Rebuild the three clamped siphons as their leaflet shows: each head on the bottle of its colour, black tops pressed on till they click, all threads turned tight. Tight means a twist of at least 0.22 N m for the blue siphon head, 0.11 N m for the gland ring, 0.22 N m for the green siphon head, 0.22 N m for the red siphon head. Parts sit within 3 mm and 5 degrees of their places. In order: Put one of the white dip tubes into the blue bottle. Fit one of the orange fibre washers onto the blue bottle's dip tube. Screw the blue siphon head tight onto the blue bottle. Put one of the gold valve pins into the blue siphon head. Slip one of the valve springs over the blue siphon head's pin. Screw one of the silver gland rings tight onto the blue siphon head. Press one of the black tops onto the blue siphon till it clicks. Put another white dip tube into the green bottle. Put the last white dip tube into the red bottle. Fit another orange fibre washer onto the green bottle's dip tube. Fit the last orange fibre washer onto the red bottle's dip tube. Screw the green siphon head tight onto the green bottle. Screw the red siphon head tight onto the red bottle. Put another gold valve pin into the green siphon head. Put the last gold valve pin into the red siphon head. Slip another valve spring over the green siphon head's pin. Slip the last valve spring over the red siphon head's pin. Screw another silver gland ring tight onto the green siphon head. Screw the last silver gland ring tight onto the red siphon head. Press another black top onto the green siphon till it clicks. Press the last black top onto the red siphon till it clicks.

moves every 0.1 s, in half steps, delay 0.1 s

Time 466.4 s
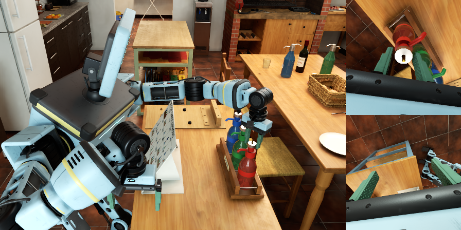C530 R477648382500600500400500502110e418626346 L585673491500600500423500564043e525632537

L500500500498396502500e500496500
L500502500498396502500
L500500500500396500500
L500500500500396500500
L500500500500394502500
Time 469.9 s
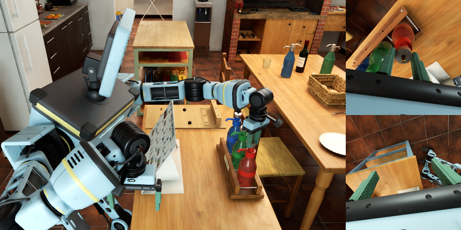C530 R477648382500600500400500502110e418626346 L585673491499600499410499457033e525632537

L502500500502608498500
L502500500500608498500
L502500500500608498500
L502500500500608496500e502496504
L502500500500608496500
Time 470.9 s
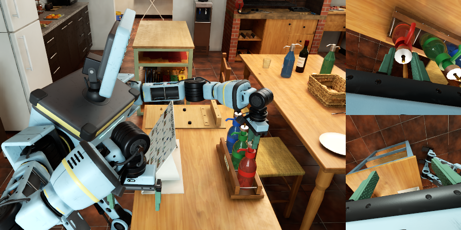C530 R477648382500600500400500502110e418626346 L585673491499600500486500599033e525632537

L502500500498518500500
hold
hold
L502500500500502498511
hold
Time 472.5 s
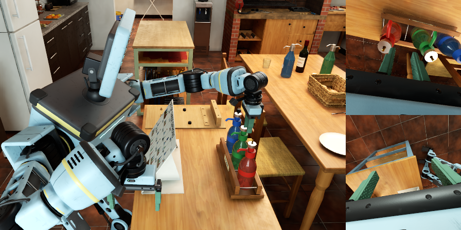C530 R477648382500600500400500502110e418626346 L580661505501600500493500600033e525627550

L462506603500474502500
L462510603500474502500
L462516605500474502500
L462518603500474502500
L462520603500474502500
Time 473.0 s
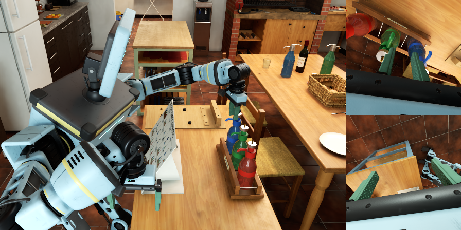C530 R477648382500600500400500502110e418626346 L569663533500600500469500595033e517631580

L464522601500474502500
L464522601500474500500
L464524599500474500500
L464526599500474502500
L464526601500474502500
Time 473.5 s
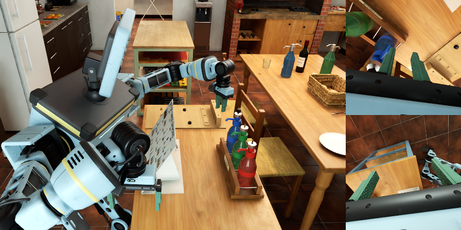C530 R477648382500600500400500502110e418626346 L558670563500600500444500583033e498638605

L464528601500474500500
L466530600500474500500
L466530600500474500500
L464530599500474500500
L464532599500474500500
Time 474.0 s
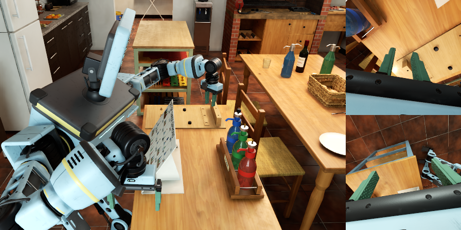C530 R477648382500600500400500502110e418626346 L549677588501600499427501568033e482641616

L464534599500474502500e438510527
L464536599500474502500e442514521
L466536598500474500500e444512520
L466538598502474500500e449508514
L466540598502472500500
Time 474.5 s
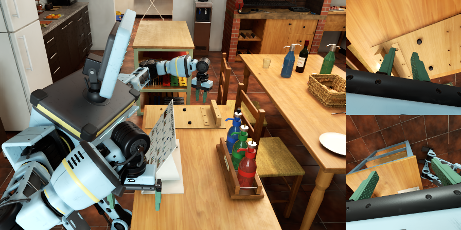C530 R477647382500600500400500502110e418626346 L539686615500600499412500548033e465643623

L466544596500474500500
L466542596500474500500
L466544596500474500500
L468546594500474500500e478506502
L469552594502472500500e486508501
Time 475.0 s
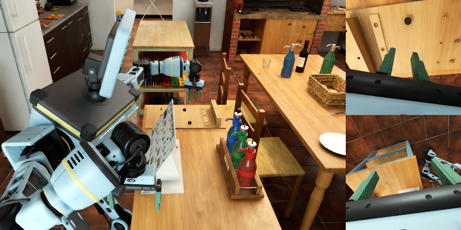C530 R477648382500600500400500502110e418626346 L529698641500600499403500525033e455644626

L471556590502474498500e498508502
L469560586500474500500e502508498
L472566578500474500500e516512499
L479570567500476500500
L487558543502486500500
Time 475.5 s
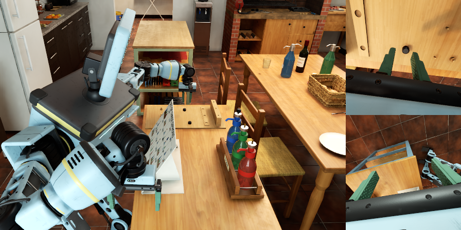C530 R477648382500600500400500502110e418626346 L520717666500600499400500499033e457647625

L494542522502494500500
L497522508
L500508502
hold
hold
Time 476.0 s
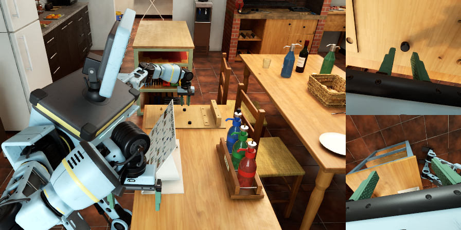C530 R477648382500600500400500502110e418626346 L519723669500600500400500496033e460648625

hold
hold
L496516498
L494530496
L494532496
L498526498
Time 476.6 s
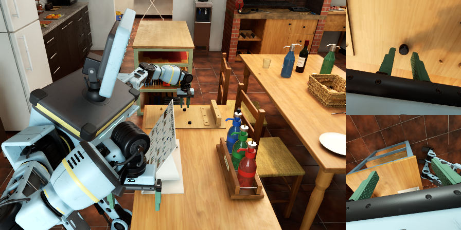C530 R477648382500600500400500502110e418626346 L518727668500600500400500496033e460648625

L500522500
L500518500
hold
hold
L500500500500500500467
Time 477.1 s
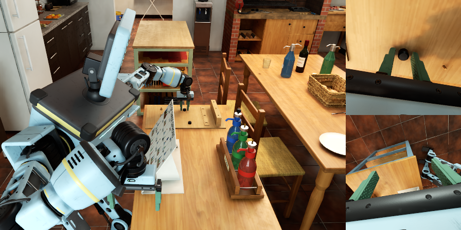C530 R477648382500600500400500502110e418626346 L518731668500600500400500496033e462649624

hold
hold
hold
hold
hold
hold
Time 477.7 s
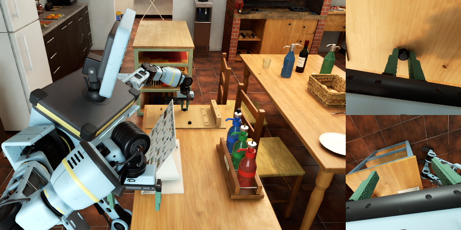C530 R477648382500600500400500502110e418626346 L518731668500600500400500496021e462649624

hold
L504472494
L509444485
L521426468
L532420450
L541424439500500500500
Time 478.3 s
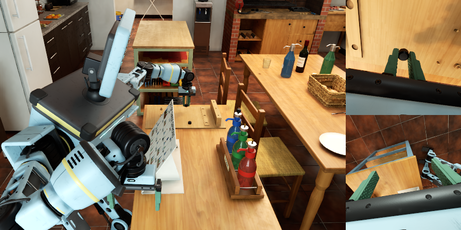C530 R477648382500600500400500502110e418626346 L523717661500600500400500496021e457646625

L545430433
L550434428
L550438424e524500496
L548442424
L548444424
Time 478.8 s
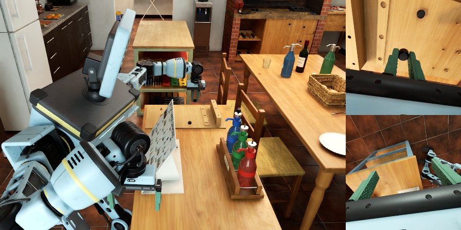C530 R477648382500600500400500502110e418626346 L535701644500600500400500496021e460645625

L548448422
L549450418
L549450416
L547452417
L547454415
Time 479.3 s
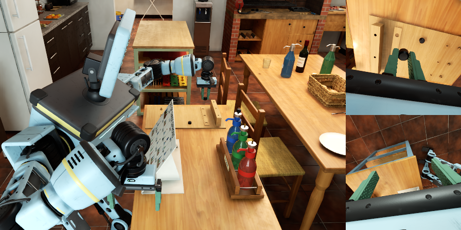C530 R477648382500600500400500502110e418626346 L548686622500600500400500496021e471643622

L545454413
L543456411
L541458409
L539458407
L539460407e557478460
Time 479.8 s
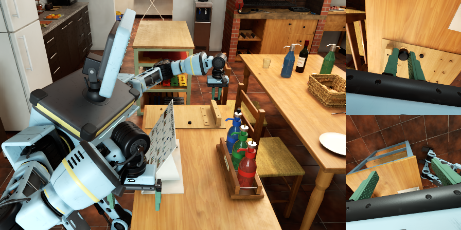C530 R477648382500600500400500502110e418626346 L560674598500600500400500496021e486640614

L537462407e555476458
L534464404e554478454
L532468404e556482448
L532466404e553480442
L530470400e551480438
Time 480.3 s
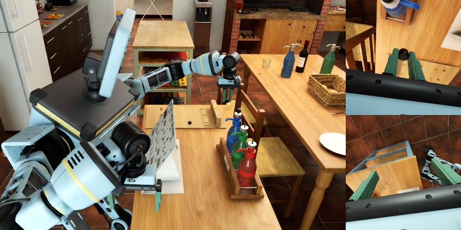C530 R477648382500600500400500502110e418626346 L570664572500600500400500496021e502635601

L528472400e547478434
L528476400e544478431
L526480398e542478427
L526484396
L524492398
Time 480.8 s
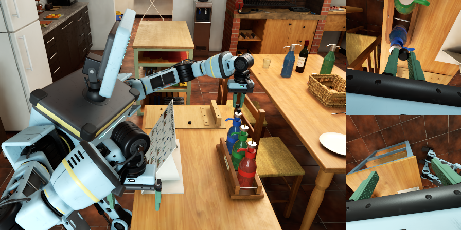C530 R477648382500600500400500502110e418626346 L578657544500600500400500496021e515629583

L522510401
L521522411
L515532443
L506534472
L501520492
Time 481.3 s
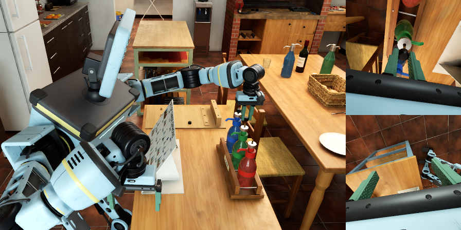C530 R477648382500600500400500502110e418626346 L583662523500600500400500496021e522628564

L500506498
hold
hold
L498502502
L496506502
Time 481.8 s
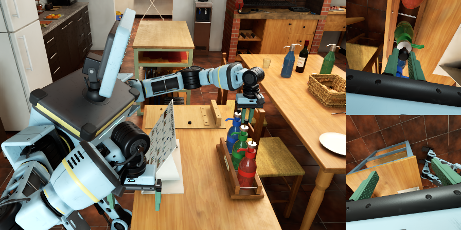C530 R477648382500600500400500502110e418626346 L583664522500600500400500496021e522630564

L498508502
L500510500
L500510500
L498510500
L500508500
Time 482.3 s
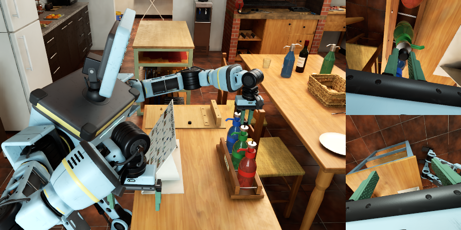C530 R477648382500600500400500502110e418626346 L583666522500600500400500496021e522631565

hold
hold
hold
L500504500
L500510500
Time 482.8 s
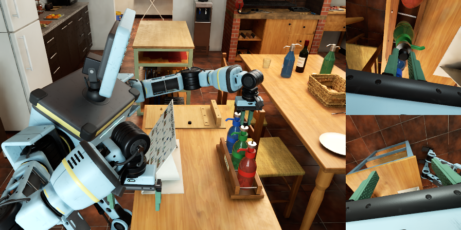C530 R477648382500600500400500502110e418626346 L583667522500600500400500496021e522632565

L500514500
L500516500
L500518502
L502516502
L502510502
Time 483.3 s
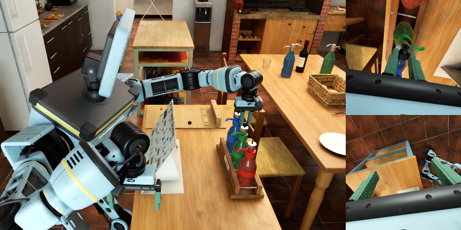C530 R477648382500600500400500502110e418626346 L583668522501600499400501496021e522632566

L500502502e502492496
L500498502
L500496500
L500496500
hold
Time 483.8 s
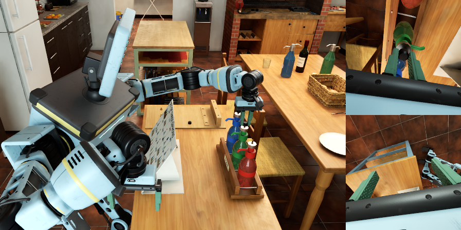C530 R477648382500600500400500502110e418626346 L583667522500600500400500496021e522631566

hold
L500496500500500500511
hold
hold
hold
hold
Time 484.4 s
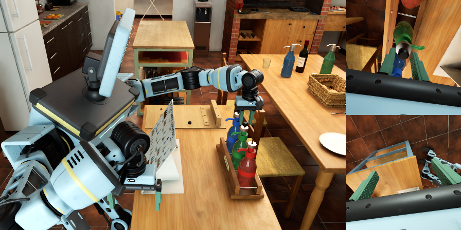C530 R477648382500600500400500502110e418626346 L583667522500600500400500496032e522631565

hold
L498478504
L493458511
L481460535
L467478562
L457498585
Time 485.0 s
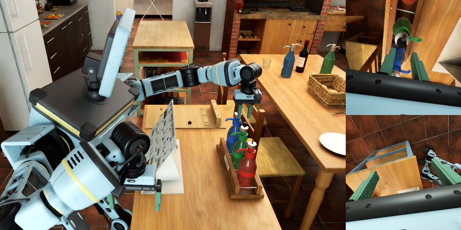C530 R477648382500600500400500502110e418626346 L580660527500600500400500496032e521628568

L453512591
L451522590e453516593
L451528590
L453532589
L453534591
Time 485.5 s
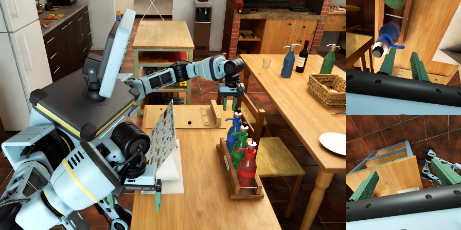C530 R477648382500600500400500502110e418626346 L567664552500600500400500496032e509633592

L455538589
L455540589
L455540587500498500500
L455542585
L455546583
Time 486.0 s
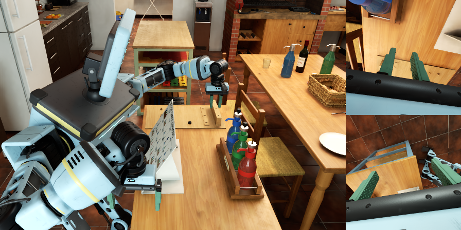C530 R477648382500600500400500502110e418626346 L554675576501600500400501495032e491639611

L455548583
L455550583
L457550581
L459554581e436510527
L460558577e438512519
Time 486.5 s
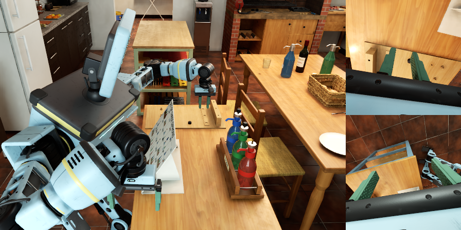C530 R477648382500600500400500502110e418626346 L542689598500600500400500495032e471642621

L460560575
L460564575
L462568571500498500500
L465574567
L471578556e474508504
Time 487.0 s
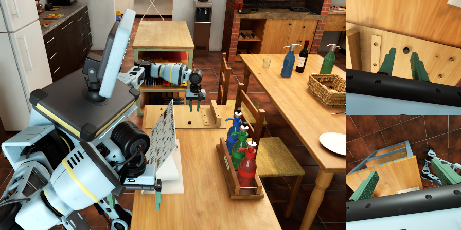C530 R477648382500600500400500502110e418626346 L531706619500600500400500494032e456644625

L478578544
L488562527
L493542511
L498522502
hold
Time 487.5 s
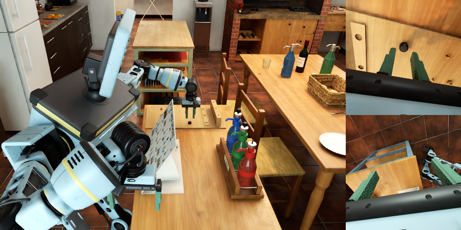C530 R477648382500600500400500502110e418626346 L526723627500600500400500495032e453645626

hold
L500500500
L500502500
L498516500
L498530500
L500532500
L500526500
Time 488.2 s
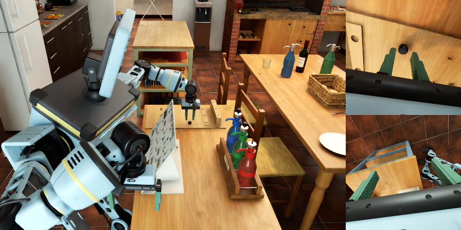C530 R477648382500600500400500502110e418626346 L526726627500600500400500494032e454645626

L500520500
L500518500
hold
hold
L500500500
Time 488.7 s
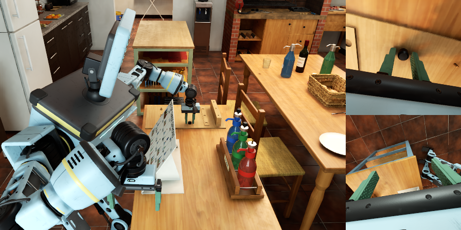C530 R477648382500600500400500502110e418626346 L526732627500600500400500495032e456645625

L500500500500500500468
hold
hold
hold
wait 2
L502472494
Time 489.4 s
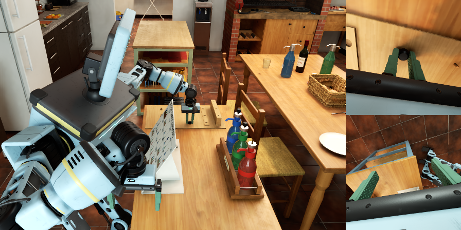C530 R477648382500600500400500502110e418626346 L526732627500600500400500495021e456645625

L507442485e484502503
L513424467
L520420449
L525422434
L530428426
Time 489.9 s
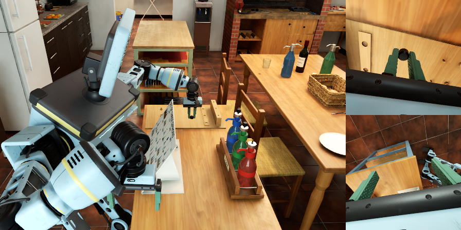C530 R477648382500600500400500502110e418626346 L529716620501600500400501494021e454644626

L532434424
L534436420
L535438418
L535442416
L535444414
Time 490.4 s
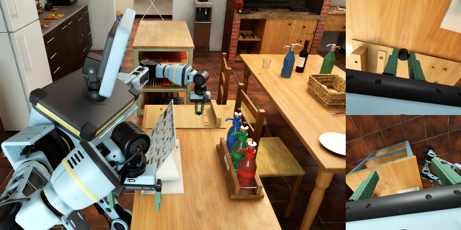C530 R477648382500600500400500502110e418626346 L538698599500600500400500494021e465643623

L535448414
L537450415
L537450413
L537450413
L537452411e574482452
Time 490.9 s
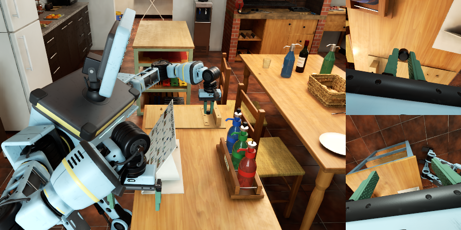C530 R477648382500600500400500502110e418626346 L548683575500600500400500494021e484641615

L537456411e573476446
L539456411
L539458409
L539458407
L539464409
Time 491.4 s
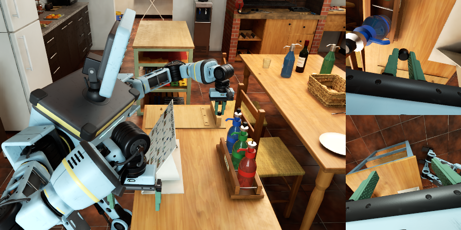C530 R477648382500600500400500502110e418626346 L559671551500600500400500494021e504636600

L539464407
L540466405e549470414
L540468403e543468407
L540472405
L542476403
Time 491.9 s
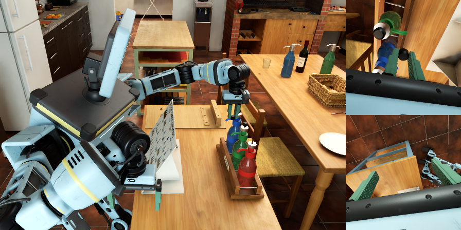C530 R477648382500600500400500502110e418626346 L570661525500600500400500494021e518629576

L542480401
L542488401
L541506407
L537522419
L524534446
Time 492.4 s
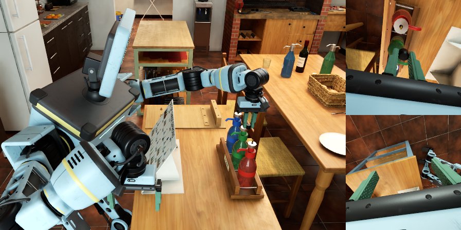C530 R477648382500600500400500502110e418626346 L581658499499600499400499494021e524624545

L512536477
L506524496
hold
L500500500
hold
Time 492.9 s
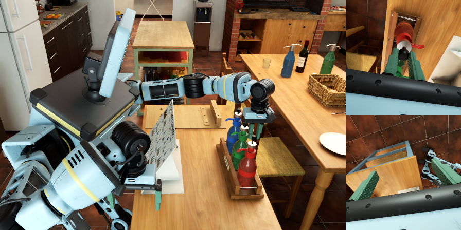C530 R477648382500600500400500502110e418626346 L585664491500600499400500494021e524627535

hold
hold
L500502500
L498506500
L498510500
L500510500
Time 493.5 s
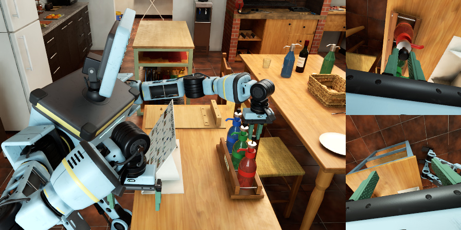C530 R477648382500600500400500502110e418626346 L585665491500600500400500494021e525628536

L500510500
L500508500
L500506500
hold
hold
